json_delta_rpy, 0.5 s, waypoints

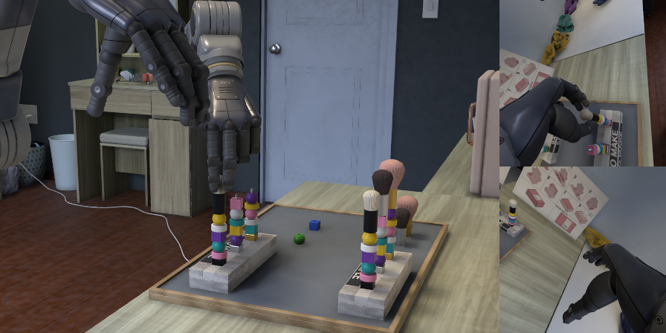R 460 -245 1098, 0 0 -100, 100 0 0, 96, tips 15 -12 123, 21 106 124, 4 106 125, -13 107 122, -28 104 102. L 417 16 965, 0 0 -100, -56 83 0, 26, tips 15 -27 124, 24 -67 125, 7 -67 125, -10 -40 66, -22 -39 60. Base. Camera 822 -856 1198, -37 90 -22, 92 38 1

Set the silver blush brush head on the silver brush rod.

{"right": {"position": {"x": 0.2, "y": 0.3, "z": 0.0}}, "left": {"position": {"x": -0.1, "y": 0.5, "z": -0.5}, "rotation": {"roll": 0.2, "pitch": 0.0, "yaw": 0.2}, "grip": 0.18, "thumb": {"thumb_x": 0.0, "thumb_y": -3.5, "thumb_z": 0.0}, "index": {"index_x": 0.0, "index_y": 4.0, "index_z": 0.0}, "middle": {"middle_x": 0.0, "middle_y": 4.0, "middle_z": 0.0}, "ring": {"ring_x": -0.1, "ring_y": -0.8, "ring_z": -0.5}, "little": {"little_x": 0.2, "little_y": 0.0, "little_z": 0.1}}, "base": {"forward": -0.1, "left": 0.0, "turn_left": 0.0}}
